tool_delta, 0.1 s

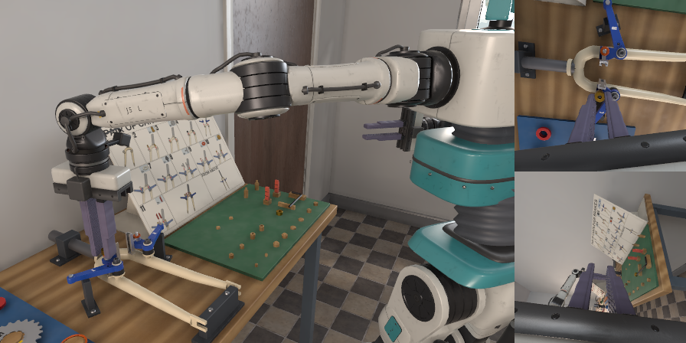R 338 315 1124, -97 0 -23, 0 100 0, 22. L -286 411 626, 0 100 0, 97 0 -26, 17. Base. Camera 513, 0 37 93, 100 -1 0

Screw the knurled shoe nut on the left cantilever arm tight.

R500500500 L500499500500500519483 B500500500
